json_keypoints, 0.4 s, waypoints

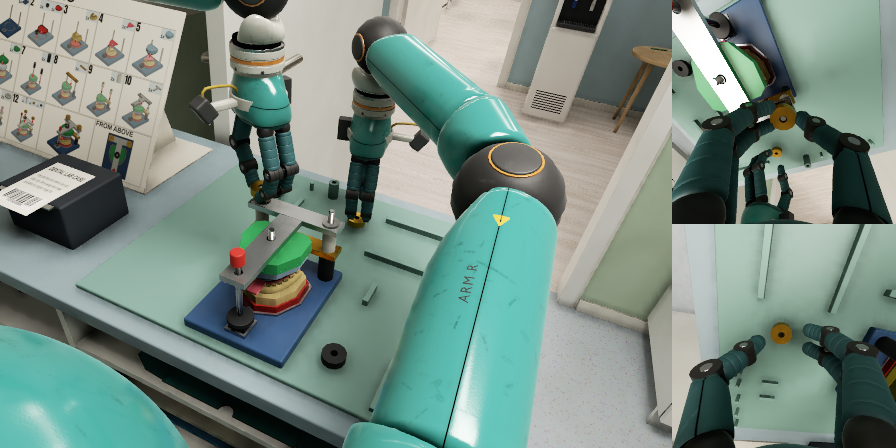R 615 -38 57, -3 -3 -100, -97 -25 4, 41, tips 0 -30 146, 12 29 147, -12 28 147. L 469 54 136, -1 -3 -100, 43 90 -3, 20, tips 0 20 145, 12 -17 146, -12 -17 146. Base. Camera 24 -224 467, 75 29 -60, 41 -91 8
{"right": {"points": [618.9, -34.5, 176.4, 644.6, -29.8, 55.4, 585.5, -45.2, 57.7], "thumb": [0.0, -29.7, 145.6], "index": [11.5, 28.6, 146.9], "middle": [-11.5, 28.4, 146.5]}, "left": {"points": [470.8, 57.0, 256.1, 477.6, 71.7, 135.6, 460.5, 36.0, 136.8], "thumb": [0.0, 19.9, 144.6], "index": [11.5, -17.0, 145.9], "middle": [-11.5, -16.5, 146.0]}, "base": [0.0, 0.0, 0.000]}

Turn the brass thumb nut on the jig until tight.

{"right": {"points": [618.7, -34.5, 176.5, 644.4, -29.7, 55.5, 585.3, -45.2, 57.7], "thumb": [0.0, -29.5, 145.5], "index": [11.5, 29.1, 146.8], "middle": [-11.5, 28.3, 146.4]}, "left": {"points": [472.8, 53.6, 256.2, 480.9, 56.0, 135.8, 457.7, 49.3, 136.6], "thumb": [0.0, -4.5, 133.1], "index": [11.5, 2.6, 137.9], "middle": [-11.5, 0.6, 138.4]}, "base": [-0.2, 0.0, 0.000]}
